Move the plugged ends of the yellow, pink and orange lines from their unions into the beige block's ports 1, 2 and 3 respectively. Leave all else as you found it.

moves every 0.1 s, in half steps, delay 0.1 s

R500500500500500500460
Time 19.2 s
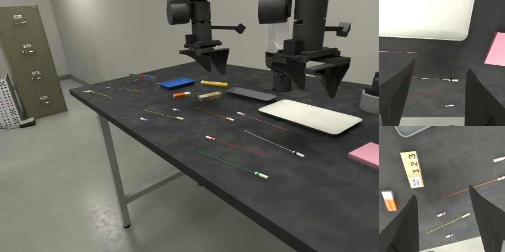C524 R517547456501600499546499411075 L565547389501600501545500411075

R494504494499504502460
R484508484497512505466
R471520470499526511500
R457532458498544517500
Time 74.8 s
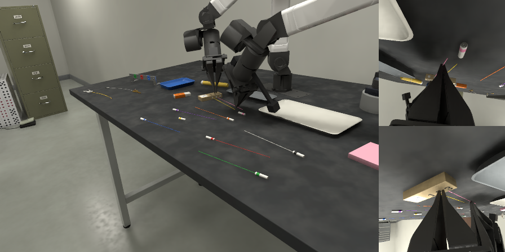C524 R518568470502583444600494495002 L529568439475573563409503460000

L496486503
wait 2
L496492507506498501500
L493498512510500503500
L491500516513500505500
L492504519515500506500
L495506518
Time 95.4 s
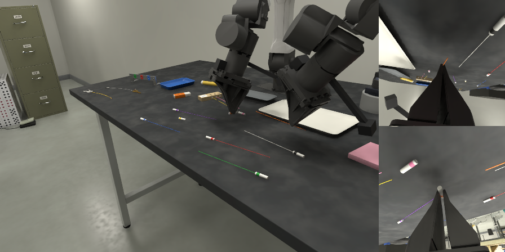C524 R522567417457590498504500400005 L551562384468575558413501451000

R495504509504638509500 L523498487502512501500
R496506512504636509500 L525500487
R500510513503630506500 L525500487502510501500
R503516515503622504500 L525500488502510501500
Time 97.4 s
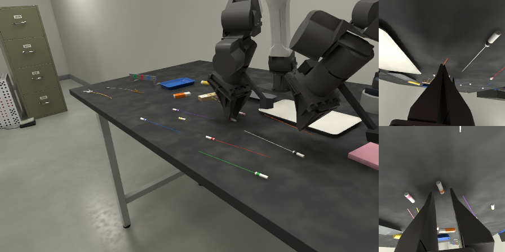C524 R521568418472588537418498442024 L554563382471575560410501456000

R497442530504468502500 L482484529500500500500
R499458552508448502500 L472482548501498503500
R498472572511422501500 L465484570501500503500
R496486591512402502500 L464492587
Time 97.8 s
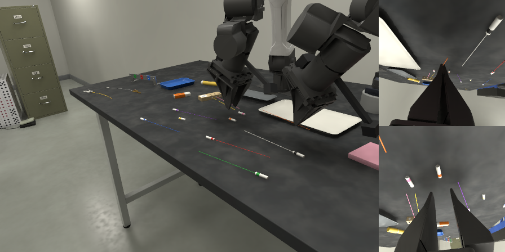C524 R522561421467589532426497432024 L552560386471574560410500457000

R492492591511386501500 L465498595497498496500
R487494582505374503500 L466500597497498494500
R482494575502366505500 L465502599
R482494567502360505500 L466504597497496494500
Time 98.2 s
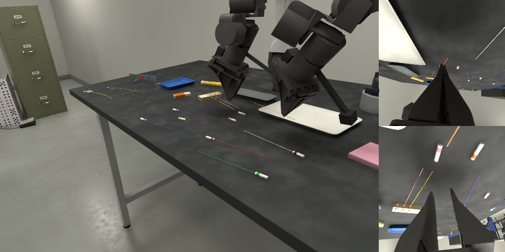C524 R523561435457588520460501408024 L548559399473574561409500459000

R482496567499358506500 L469508595
R484498567499354506500 L470510593
R492504569498352504500 L472512594495496493500
R502508572497348501500 L471514596
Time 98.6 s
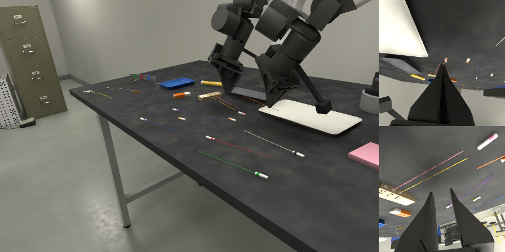C524 R522561447453588496509501400024 L544559412474574562408501460000

R499504570495346502500 L471516596
R492500566490344501500 L473518597495496493500
R488498564486342504500 L474524595496498491500
R495502563483340502500 L475528593
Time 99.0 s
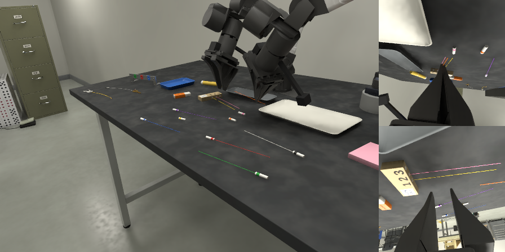C524 R520562460462589473558499418024 L539559425474574562408501461000

R498500558480344503500 L475532589
R501500553477354506500 L478538579
R507504542477372506500 L485544565
R514508528479396505500 L493550546493496492500
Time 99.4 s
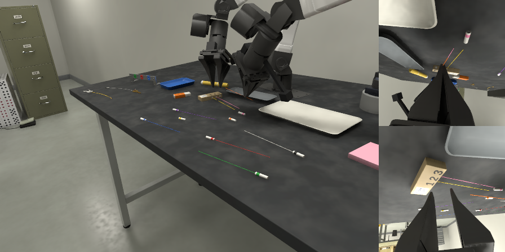C524 R518563470485587453592494461024 L535560438475574563408501461000

R522516514482422504500 L499556527
R524520502 L505560512
R519516494 L504552505
R512510495492482502500 L502540501
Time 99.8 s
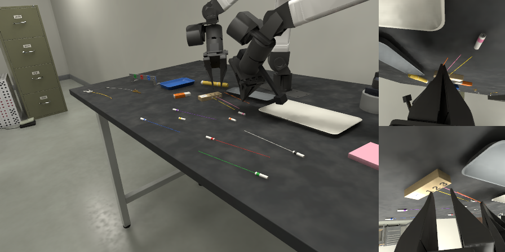C524 R520565472500584446599495491024 L535566441476575561408503461000

hold
hold
R511512497493496496482 L492522502497500501500
R511516497493496496500 L485518503498502504500
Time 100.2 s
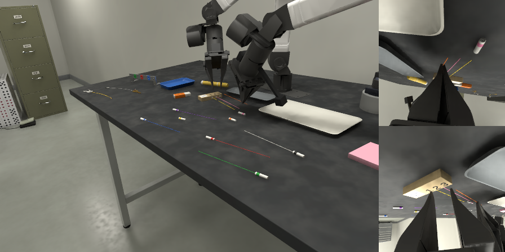C524 R520565472500584446600496493011 L534566441476575561408503461000

R511520497 L484520509
R511522497 L483524514497504505500
R511522497 L485524515495504504500
R508522498496498495500 L490526510495502502500
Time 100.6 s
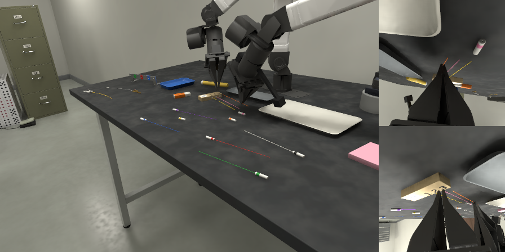C524 R521567472502583445600494495003 L533567442476575562408502461000

R506522501497498496500 L491526509
R507522504499498497500 L496528507494502499500
R508524507502500496500
R510526507
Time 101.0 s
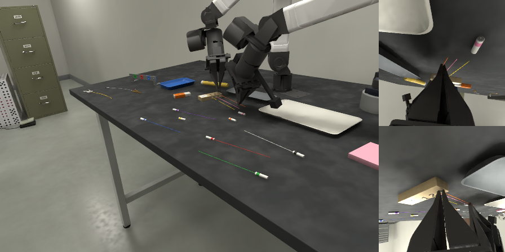C524 R521568472503583445600493495003 L532567443475575561408501461000

hold
hold
R510526507505498496500
hold
R510526507505498496500
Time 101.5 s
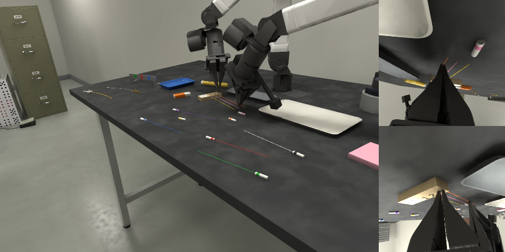C524 R521568472503583444600493495003 L532568443476575561408502461000

L501516503497502501500
L499510506502502501500
L497504510507504504500
L496504512509504505500
L497506514
L500506513510504503500
L498500512
hold
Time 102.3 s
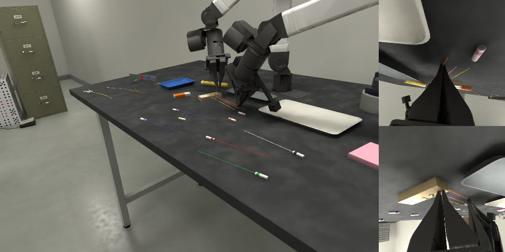C524 R521568472503583444600493495003 L531569443475574563408501462000

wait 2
L499488506504504505500
L495480504502504505500
L494476503501506507500
L493474505
L493474505502506508500
L493472505
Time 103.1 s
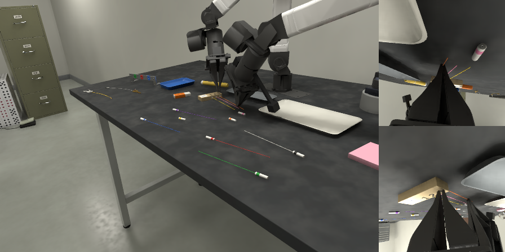C524 R521568472503583444600493495003 L531569443475573563407500463000

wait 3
L495488513501500503500
L498500520500498500500
L497500526
L495498534
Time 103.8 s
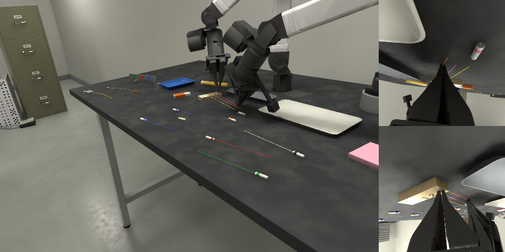C524 R521568472503583444600493495003 L531568443475574563407500463000

L493496542503498504500
L493492546504498505500
L495486552509500509500
L494482558512504511500
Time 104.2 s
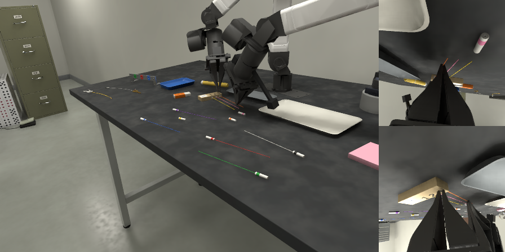C524 R521568472503583444600494495003 L531568445475575561408500462000

L492480557
L492486553512504511500
L496504528504500505500
L502522505499498497500
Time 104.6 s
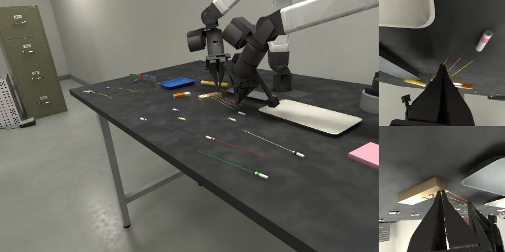C524 R521568472502583444600494495003 L531568445475575560408500461000

L501524503497496496500
L502522505499498497500
L501522507
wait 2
L501490514507500504500
L502462522514502508500
L500454530518504510500
L501452537521504511500
L499448543522506514500
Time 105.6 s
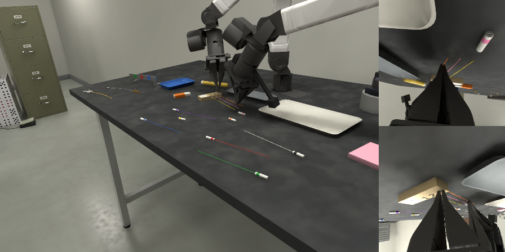C524 R521568472502583444600494495003 L531567445474575561408500461000

L498442549524508515500
L496430562526510519500
L497418573530512521500
L497414573530512521500
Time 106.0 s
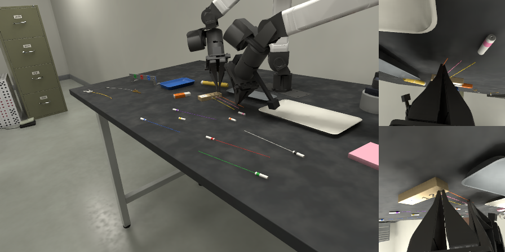C524 R521568472502583444600494495003 L531568446473573562408500460000

L496418566528512520500
L497444535518506512500
L496468503509502505500
L497470501
L498468504
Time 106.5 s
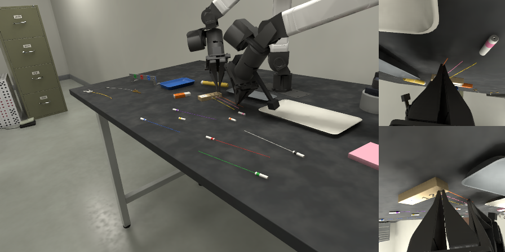C524 R521568472502583444600494495003 L531568446473573563408500460000

L499466506
hold
L501464510
hold
R510522507 L500466509508502502513
R507510508503498495500 L499480506505502503500
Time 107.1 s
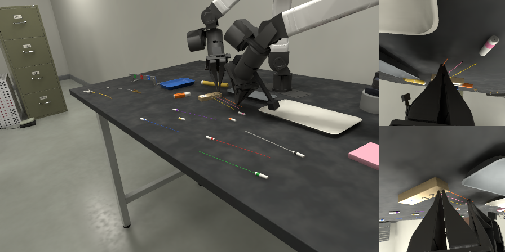C524 R521568472502583444600494495003 L531568445473573563408500460012

R505496507502498496500 L499494502503500504500
R501480507500498500500 L497496501
R495468504500498504500
R494466503 L497496501
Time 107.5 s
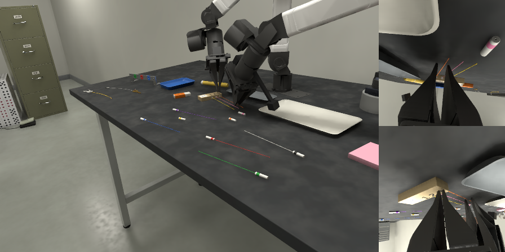C524 R521568472503583444600493495003 L531569446473573563408500460013

hold
hold
hold
R496482503501500503537 L494464503505500507500
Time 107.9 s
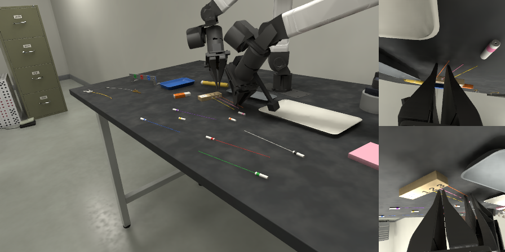C524 R521565472503583444600494495003 L531569446473573563408500460013

R495478502 L492438507507502508500
R493474501 L492424507
R493472501 L494412506507500508500
R493466505504500505500 L499398506505496507500
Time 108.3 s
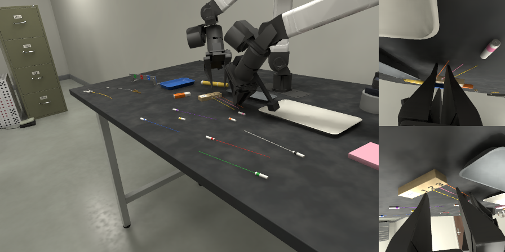C524 R521564472503583444600494495040 L531568445473573563408500460013

R493460512508500502500 L504388505502490505500
R488446526515502501500 L520388493496478500500
R484430539522504501500 L536390481489464494500
R480420553529504497500 L555396470484452487500
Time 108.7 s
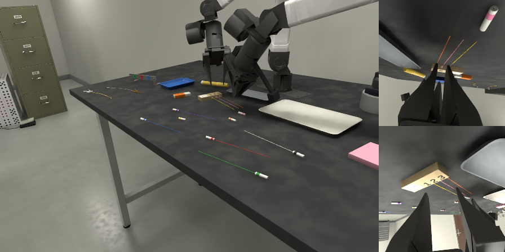C524 R519560474502584446600495495040 L531559445470573561410499456013

R480418562531504494500 L569404465481444481500
R488428560530504491500 L565416465483444482500
R499444552526504489500 L554428468484448482500
R510468540 L539444471
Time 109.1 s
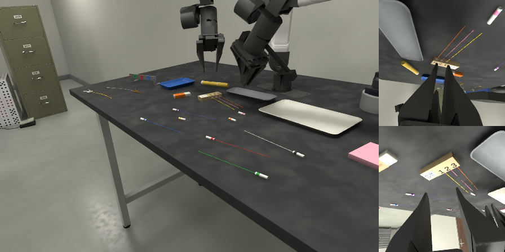C524 R514549480498590456600499494040 L539551443465580550420502440013

R517486527
L515466481
hold
hold
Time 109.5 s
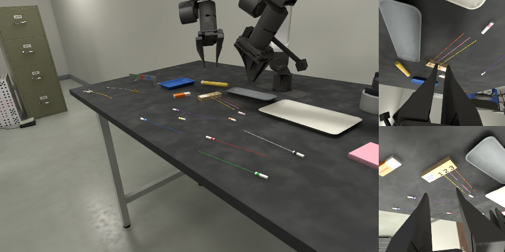C524 R516548482502592460600495494040 L541550440464583542427503432013

hold
hold
hold
hold
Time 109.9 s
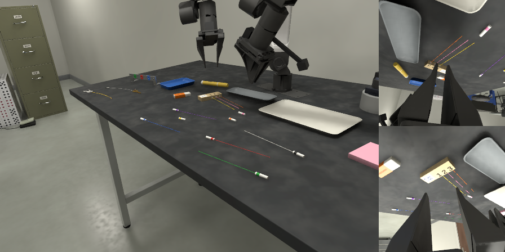C524 R516548482503592460600494494040 L541550440464584542427503431013

hold
hold
hold
hold
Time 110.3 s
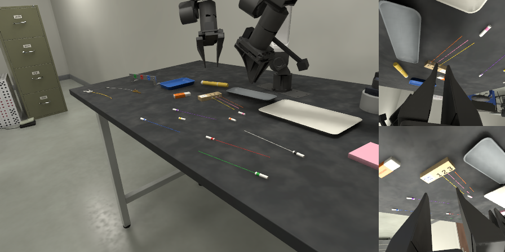C524 R516548482503592460600494494040 L541550440464584542427503431013

done
